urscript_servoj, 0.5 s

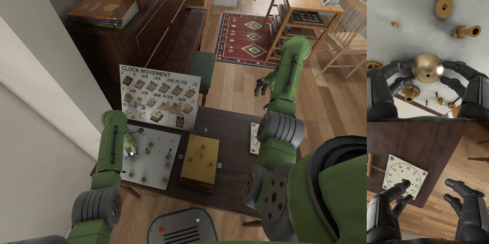R joints 35 22 62 27 58 -145 23, 520 -501 204, 0 0 -100, 100 0 0, 69, tips 18 -43 146, 18 43 147, -18 43 147, -18 -43 147. L joints -4 -15 72 35 36 -112 51, 505 169 12, 0 1 -100, -98 -18 0, 52, tips 18 34 133, 18 -34 133, -18 -34 133, -18 34 133. Torso joints 710. Base. Camera 104 -17 765, 55 -12 -82, -21 -98 0
servoj([0.6051, 0.3892, 1.0780, 0.4798, 1.0145, -2.5353, 0.4078]) # right
rq_move(115) # right
set_thumb([0.018, -0.043, 0.146]) # right
set_index([0.018, 0.043, 0.147]) # right
set_middle([-0.018, 0.043, 0.147]) # right
set_ring([-0.018, -0.043, 0.147]) # right
servoj([-0.0679, -0.2558, 1.2491, 0.6056, 0.6298, -1.9498, 0.8862]) # left
rq_move(150) # left
set_thumb([0.018, 0.034, 0.133]) # left
set_index([0.018, -0.034, 0.133]) # left
set_middle([-0.018, -0.034, 0.133]) # left
set_ring([-0.018, 0.034, 0.133]) # left
set_torso([0.710])
set_base([0.000, 0.000, 0.0000])

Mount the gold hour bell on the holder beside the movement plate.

servoj([0.6047, 0.3903, 1.0768, 0.4794, 1.0140, -2.5346, 0.4076]) # right
rq_move(114) # right
set_ring([-0.018, -0.044, 0.147]) # right
servoj([-0.0958, -0.3011, 1.2572, 0.6543, 0.6399, -1.9593, 0.7116]) # left
set_middle([-0.018, -0.033, 0.133]) # left
set_base([0.000, 0.000, 0.0002])
